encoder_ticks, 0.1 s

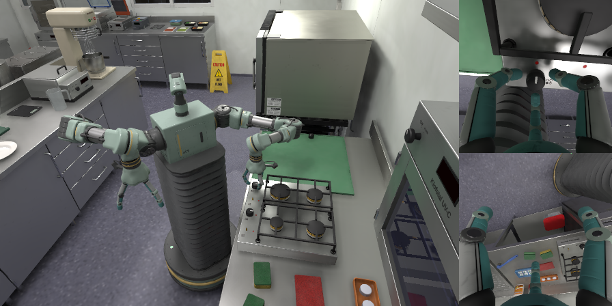R joints -22 134 39 96 -87 114 83, 416 -347 352, 0 0 -100, 0 100 0, 142, tips 0 -82 147, 71 41 147, -71 41 147. L joints 82 46 -75 131 -133 125 30, 375 189 100, 0 0 -100, 98 -18 0, 51, tips 0 34 146, 29 -17 146, -29 -17 147. Torso joints 394. Base. Camera 1221 -453 1080, -69 41 -60, 54 84 -5
1798,3569,2487,3144,1061,3341,2995,142,0,-82,147,71,41,147,-71,41,147,2978,2569,1194,3537,538,3473,2392,51,0,34,146,29,-17,146,-29,-17,147,394,0,0,2048

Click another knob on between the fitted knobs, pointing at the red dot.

1798,3569,2487,3145,1061,3341,2996,142,0,-82,147,71,41,147,-71,41,147,3033,2596,1220,3545,592,3508,2363,51,0,33,146,30,-16,147,-30,-17,147,394,0,0,2048
